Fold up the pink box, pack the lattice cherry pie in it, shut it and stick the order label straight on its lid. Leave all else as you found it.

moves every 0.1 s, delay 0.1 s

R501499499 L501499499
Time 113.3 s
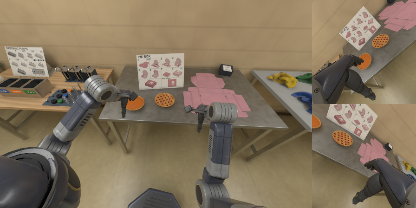C546 R554624340500600500520500598096t515488623i521606624m504606625r487607622l472604602e547630263 L461611352500600500480500402096t515512623i521394624m504394625r487393622l472396602e402606293 E511546

hold
R501498500501500500500
R502495501502500500500
R503491503504500500500e506499504
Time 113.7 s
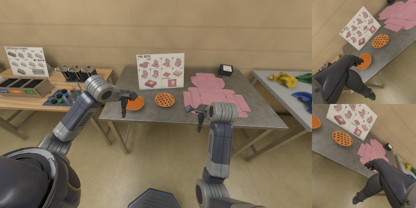C546 R554623341500600501520499598096t515488623i521606624m504606625r487607622l472604602e547630263 L461611352500600500480500402096t515512623i521394624m504394625r487393622l472396602e402606293 E511546

R505488505505499501500e510498505
R506485505506499501500e511497506
R507482506507499500500e513497507
R507480506507499500500e516496507
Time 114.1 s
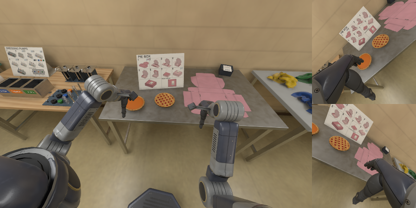C546 R556617344500599510519490598096t515488623i521606624m504606625r487607622l472604602e552629266 L461611352500600500480500402096t515512623i521394624m504394625r487393622l472396602e402606293 E511546

R509478506508499500500e519495507
R510476506509498499500e521495506
R511477504509498498500e524495505
R511477502508498498500e527494503
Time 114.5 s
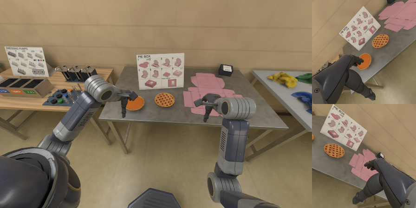C546 R560608347501598521516479596096t515488623i521606624m504606625r487607622l472604602e559628268 L461611352500600500480500402096t515512623i521394624m504394625r487393622l472396602e402606293 E511546

R512478500508497498500e529493501
R512480499507497497500e531493498
R512484496506497496500e532492496
R512487494504497496500e533492492
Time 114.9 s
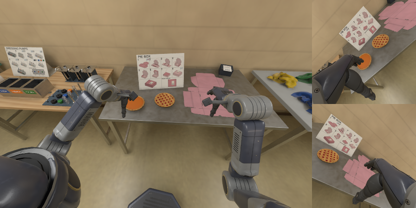C546 R565599348504595532511468594096t515488623i521606624m504606625r487607622l472604602e571625268 L461611352500600500480500402096t515512623i521394624m504394625r487393622l472396602e402606293 E511546

R511492491503497496500e534491488
R511497489501496496500e534491484
R511502487499496497500e533490480
R511506485498497497500e532489477
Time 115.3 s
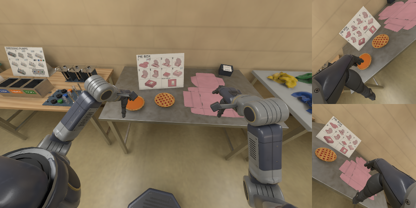C546 R570597344508593535504465593096t515488623i521606624m504606625r487607622l472604602e586621263 L461611352500600500480500402096t515512623i521394624m504394625r487393622l472396602e402606293 E511546

R511511482496498497500e530490474
R510515480494498498500e527489473
R510518478493498500500e523489470
R509520477493499501500e520489468
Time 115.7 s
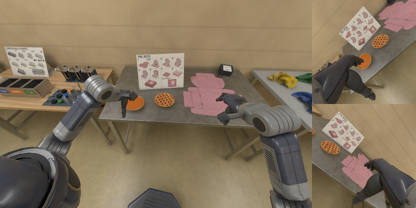C546 R575603336511595529499471596096t515488623i521606624m504606625r487607622l472604602e599616252 L461611352500600500480500402096t515512623i521394624m504394625r487393622l472396602e402606293 E511546

R508522475492499501500e517489469
R507522474491499502500e514489470
R506521474491500503500e511489471
R505520475492501503500e509490473
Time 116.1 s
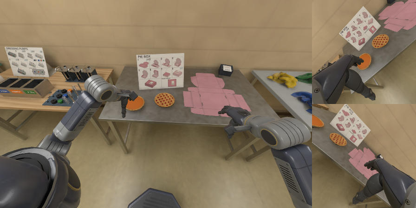C546 R578613325508598517499483599096t515488623i521606624m504606625r487607622l472604602e607612237 L461611352500600500480500402096t515512623i521394624m504394625r487393622l472396602e402606294 E511546

R503519477492501503500e507491476
R502516479493501503500e504492479
R501513481494501503500e503493482 L499500499
R500511483495501503500e502495485
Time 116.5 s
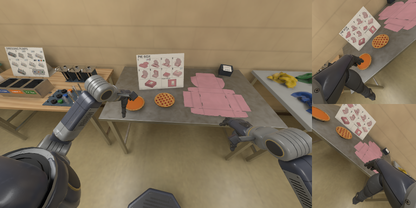C546 R579621315504600506501494600096t515488623i521606624m504606625r487607622l472604602e609608225 L461611352500600500480500402096t515512623i521394624m504394625r487393622l472396602e402606294 E511546

R500509487496501503500e501496489
R500506491497501502500e501496493 L500499499
R500502495
R500500497
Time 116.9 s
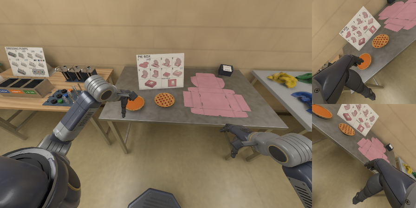C546 R579624310500600500503500600096t515488623i521606624m504606625r487607622l472604602e610607220 L461611352500600500480500402096t515512623i521394624m504394625r487393622l472396602e402606294 E511546

hold
hold
hold
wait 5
B503497501
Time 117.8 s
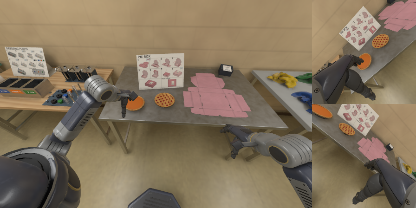C546 R579624310500600500503500600096t515488623i521606624m504606625r487607622l472604602e609606219 L461611352500600500480500402096t515512623i521394624m504394625r487393622l472396602e402606294 E511546

B508491501
B514486502
R503501500 B519481503
B524475504
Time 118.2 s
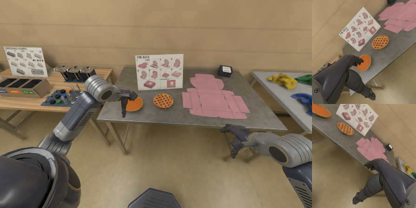C546 R580624310500600501503499600096t515488623i521606624m504606625r487607622l472604602e609607219 L461611353500600500480500402096t515512623i521394624m504394625r487393622l472396602e401606294 E512546

B529470505
B533466505
B536463506
B540459506
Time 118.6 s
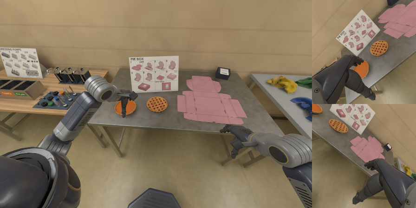C546 R579624310500600500503500600096t515488623i521606624m504606625r487607622l472604602e607606218 L461611353500600500480500402096t515512623i521394624m504394625r487393622l472396602e400606293 E512546

B543456507
B545454507
B547452507
B548451508
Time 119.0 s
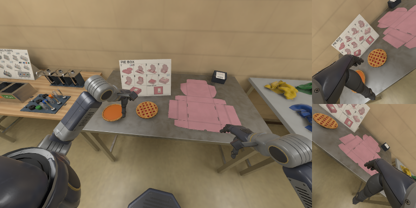C546 R579624310500600500503500600096t515488623i521606624m504606625r487607622l472604602e606606217 L461611353500600500480500402096t515512623i521394624m504394625r487393622l472396602e399606292 E511546

B548450508
B548450508
B548451508
B546453507
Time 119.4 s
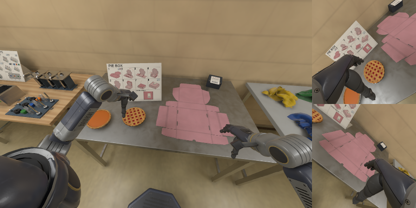C546 R579624309500600500503500600096t515488623i521606624m504606625r487607622l472604602e609606219 L461611352500600500480500402096t515512623i521394624m504394625r487393622l472396602e401606294 E511546

B544455507
B542457507
B539460506
B535464505
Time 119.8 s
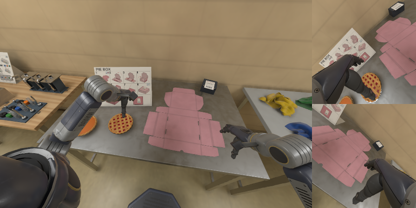C546 R579624309500600500503500600096t515488623i521606624m504606625r487607622l472604602e606606217 L461611352500600500480500402096t515512623i521394624m504394625r487393622l472396602e399606292 E511546

B531468505
B527472505
B522477504
B517483503
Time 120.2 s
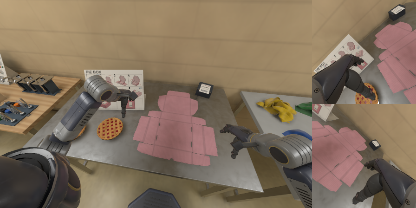C546 R579624309500600500503500600096t515488623i521606624m504606625r487607622l472604602e607606217 L461611352500600500480500402096t515512623i521394624m504394625r487393622l472396602e399606292 E511546

B512488502
B506493501
hold
R498499498500500500500
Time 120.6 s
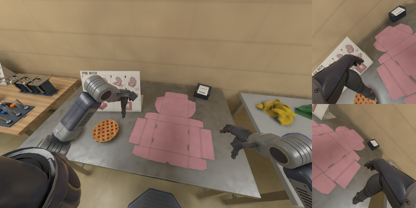C546 R579624309500600500503500600096t515488623i521606624m504606625r487607622l472604602e609606218 L461611352500600500480500402096t515512623i521394624m504394625r487393622l472396602e401606293 E511546

hold
hold
R501500501
hold
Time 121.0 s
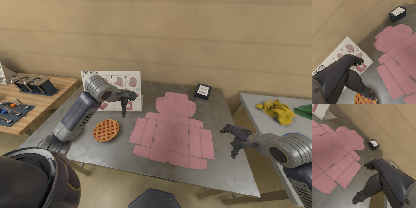C546 R579624309500600500503500600096t515488623i521606624m504606625r487607622l472604602e610606219 L461611353500600500480500402096t515512623i521394624m504394625r487393622l472396602e402606294 E512546

hold
hold
hold
R500504499e500504501 L500504499e500504500
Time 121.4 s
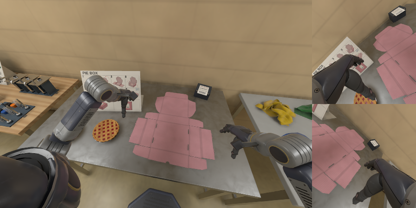C546 R579624309500600500503500600096t515488623i521606624m504606625r487607622l472604602e609606219 L461611352500600500480500402096t515512623i521394624m504394625r487393622l472396602e402606294 E511546

R500512500e500512501 L500512499e500512501
R500519500e500519501 L500519499e501519500
R499524499e498522499 L500524499e501523498
R499524499e497523498 L499524499e501523497
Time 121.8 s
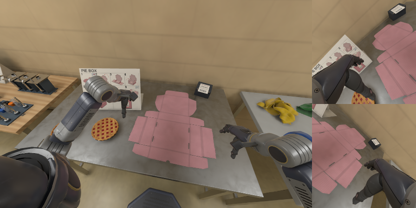C546 R579625310500600500503500600096t515488623i521606624m504606625r487607622l472604602e609606219 L461612352500600500480500402096t515512623i521394624m504394625r487393622l472396602e402605293 E511546

R500520499e499520500 L499520499e500521499
R500518499e501519501 L500518499e500519501
R500515499e503518503 L500515499e500517504
R500509499e504512504 L500509499e499511505
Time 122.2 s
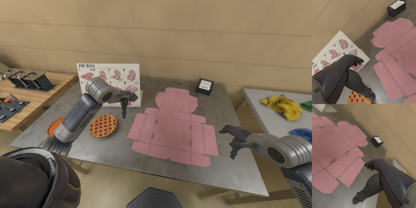C546 R579626310500600500503500600096t515488623i521606624m504606625r487607622l472604602e609606219 L461612352500600500480500402096t515512623i521394624m504394625r487393622l472396602e402606293 E511546

R500502499
hold
hold
L499500499
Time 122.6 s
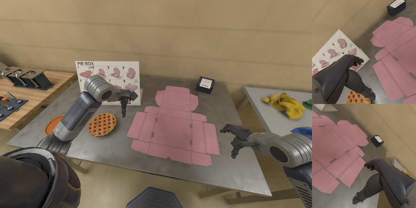C546 R579624309500600500503500600096t515488623i521606624m504606625r487607622l472604602e610606219 L461611352500600500480500402096t515512623i521394624m504394625r487393622l472396602e402606294 E511546

hold
E491499
E472496
E455494
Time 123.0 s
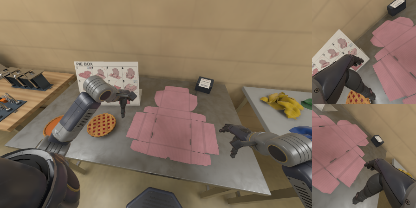C546 R578624311500600500501500600096t515488623i521606624m504606625r487607622l472604602e610606221 L458611352500600500482500402096t515512623i521394624m504394625r487393622l472396602e400606292 E510546

E454494
hold
hold
hold
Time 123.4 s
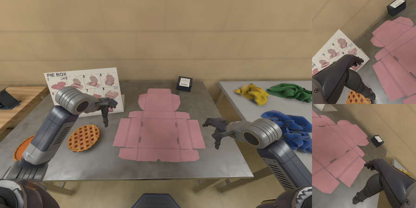C545 R563625324500600500483500599096t515488623i521606624m504606625r487607622l472604602e610607241 L438611343500600500499500400096t515512623i521394624m504394625r487393622l472396602e392606274 E500545

hold
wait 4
Li499500500m500513500r500505501
Li497500500m500539491r500528499l501515506
Li495500500m501556468r501560478l505546502
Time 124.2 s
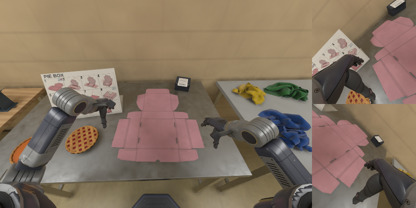C545 R562625324500600500483500598096t515488623i521606624m504606625r487607622l472604602e610607242 L438611343500600500500500400096t515512623i521394624m504397625r487394622l472396602e391606273 E500545

Li495500500m502545454r502558452l507563477
Lm502522461r504532448l506546454
Lr502507468l503517460
Lr500500489l501501482
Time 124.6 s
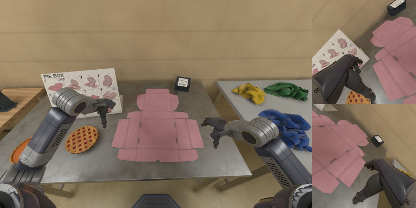C545 R562625324500600500483500598096t515488623i521606624m504606625r487607622l472604602e610607242 L438611343500600500500500400072t515512623i515395624m506456581r490460578l478461582e391606273 E500545

Lm500500498l500498495
Lr500500499l500499497
Ll500499497
Ri498500500m500487500r500495501
Ri496500500m500461491r500472499l501485506
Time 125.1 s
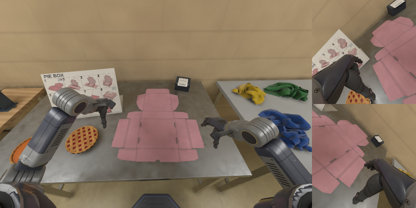C545 R562625324500600500483500598096t515488623i521606624m504606625r487607622l472604602e610607242 L438611343500600500500500400072t515512623i515395624m506456574r490460566l478461561e391606273 E500545

Ri495500500m501444468r501440477l505454502
Rm502455454r502442452l507437477
Ri498500500m502478461r505468448l506454454
Rr502494469l504484460
